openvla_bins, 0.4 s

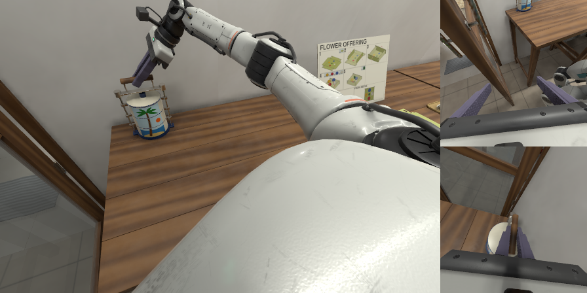R -283 -224 612, -70 54 47, -32 -82 47, 16. L -384 442 102, -7 0 100, 100 -6 7, 128. Base. Head -50 45. Camera 1297, 0 -70 -71

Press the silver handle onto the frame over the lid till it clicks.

128 133 134 128 128 128 0 128 128 128 128 128 128 255 128 128 128 128 128
